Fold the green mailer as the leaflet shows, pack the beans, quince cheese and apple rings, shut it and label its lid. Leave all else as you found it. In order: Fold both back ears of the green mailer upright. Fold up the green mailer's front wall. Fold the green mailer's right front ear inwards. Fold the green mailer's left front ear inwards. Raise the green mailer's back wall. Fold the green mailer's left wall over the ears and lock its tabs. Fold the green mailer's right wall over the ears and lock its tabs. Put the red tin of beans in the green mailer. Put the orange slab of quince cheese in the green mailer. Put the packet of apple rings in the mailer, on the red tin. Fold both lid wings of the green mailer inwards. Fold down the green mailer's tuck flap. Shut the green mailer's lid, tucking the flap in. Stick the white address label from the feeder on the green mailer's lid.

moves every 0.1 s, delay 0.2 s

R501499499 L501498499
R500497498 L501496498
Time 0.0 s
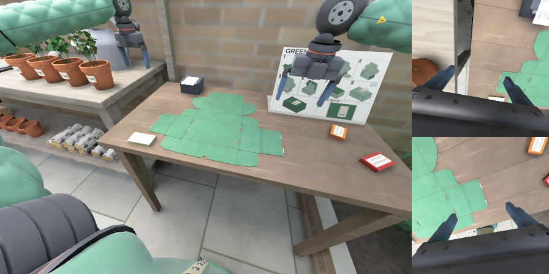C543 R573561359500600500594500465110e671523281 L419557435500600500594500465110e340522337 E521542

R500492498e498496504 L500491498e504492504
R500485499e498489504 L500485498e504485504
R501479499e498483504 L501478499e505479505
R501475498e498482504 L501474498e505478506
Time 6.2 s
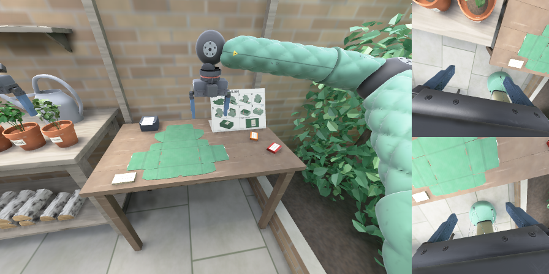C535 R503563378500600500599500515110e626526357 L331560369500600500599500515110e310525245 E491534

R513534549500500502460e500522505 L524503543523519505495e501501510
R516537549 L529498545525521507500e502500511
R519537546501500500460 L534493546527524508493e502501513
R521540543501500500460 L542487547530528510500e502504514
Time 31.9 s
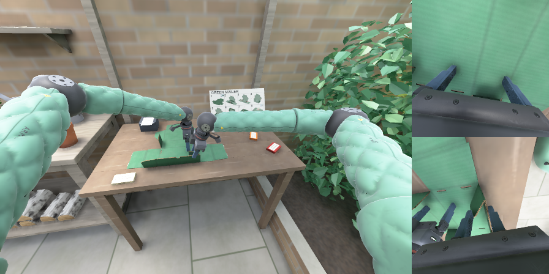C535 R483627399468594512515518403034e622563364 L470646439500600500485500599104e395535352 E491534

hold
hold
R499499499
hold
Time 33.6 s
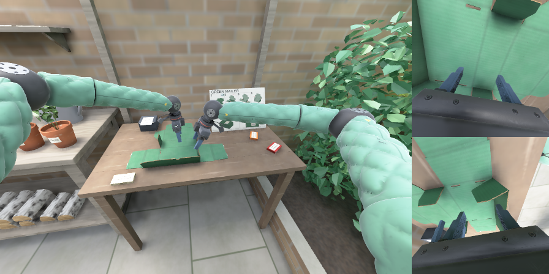C535 R484620410458591503514510402068e624564361 L457628434508600503486498599074e377525341 E491534

R484506532496500504500e470513513 L455485459505500496500e449497459
R482506529496500503507 L459487456505500496486e453498458
R477509523497500503500 L467489449505500498500e457497457
R473512515498500503504 L477494444506500500488e464501460
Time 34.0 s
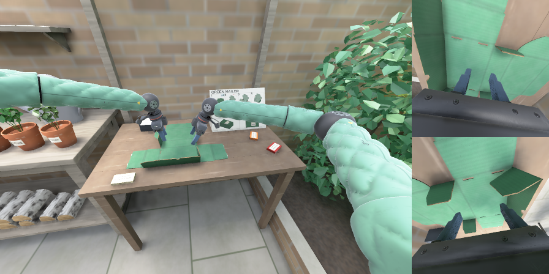C535 R479623424453588496514503401086e616568365 L439619419516598510485493599041e353520322 E491534

R469514508499500503500 L484498439506500502500e462513459
R468514502500500503504 L488499439506500502491e466516461
R467515498500500502500 L490502440507500503500e469518463
R469515497500500502503 L492509443507500503495e470527465
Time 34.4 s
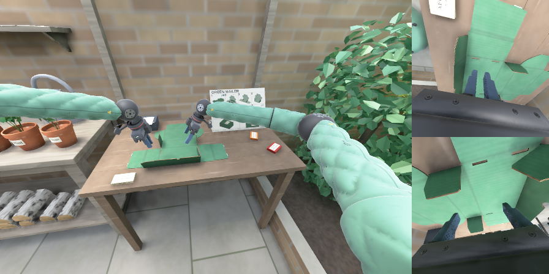C535 R467628432450586492515500401097e604573370 L428616397517597519485484598015e334519301 E491534

R473512498 L496527464507500503500
R476512498500500501500 L500545484506500503500
R480510499500500501500 L503547501505500502500
R484508499 L504538506503499502500
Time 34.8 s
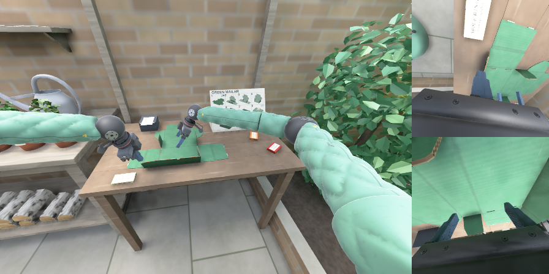C535 R455634432448585492515500401104e594577373 L424621376513595529486473595000e323528287 E491534

R491503498 L503520504502499501500e504518513
R497499497500500501503
R501497498
hold
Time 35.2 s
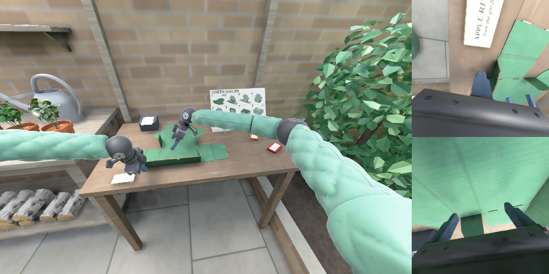C535 R447638431447584492515500401104e587579374 L425637377511594534486468594000e324537291 E491534

hold
hold
hold
hold
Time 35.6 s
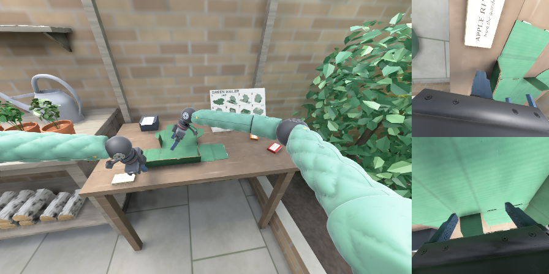C535 R447637431446584492515500401107e587580374 L425637377511593534486467593000e323537292 E491534

hold
hold
R502498499
R503498499
R503498499 L502498499
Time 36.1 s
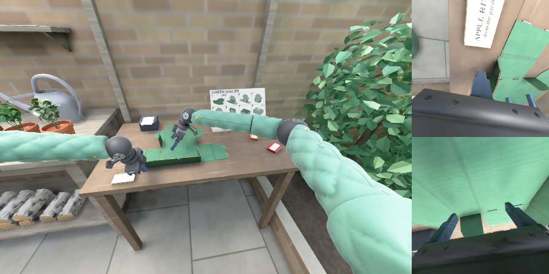C535 R447637431446584492515500401107e587580374 L425637377511593534486467593000e323537291 E491534

hold
hold
hold
R501509499 L502509506
R501519499 L502518513
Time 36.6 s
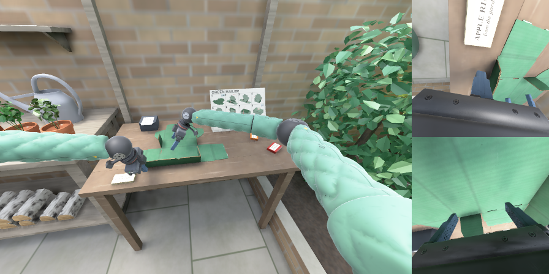C535 R448637431446584492515500401107e588580374 L425637377511593534486467593000e323537291 E491534

R501521500 L497517521
R501514500 L492507524500501500516e506504512
R501511499 L493498520501501498500e504500507
R501515498 L497494514501501496538
